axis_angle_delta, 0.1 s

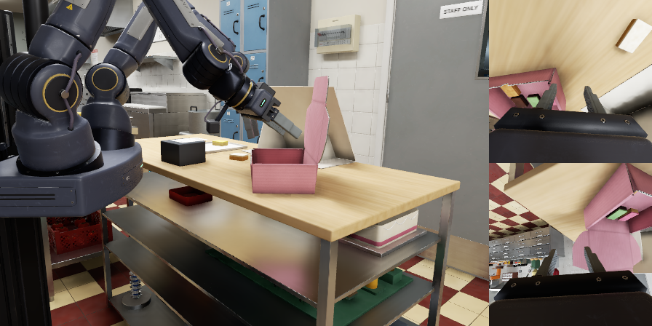R 536 -130 1011, 77 27 -58, -33 94 0, 53. L 492 256 955, 22 -8 -97, 33 95 -1, 53. Base. Camera 400 -917 1103, 5 98 -20, 100 -5 1

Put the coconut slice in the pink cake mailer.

right position: 0.0 0.0 0.0
left position: -1.6 7.1 -0.2; rotation: 0.07 0.00 -1.00 6.5
base: 0.0 0.0 0.0
